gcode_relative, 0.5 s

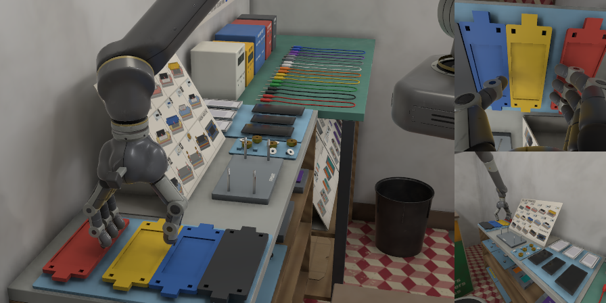R 476 487 59, -2 0 -100, 95 31 -2, 83, tips 0 -55 176, 30 52 178, 0 52 178, -30 52 178. Base. Camera -162 1225 616, 49 -78 -39, -85 -52 -1

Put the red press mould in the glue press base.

G91 G1 X-25.3 Y-6.6 Z4.5 A-1.5 B5.0 C-0.1 S83.6
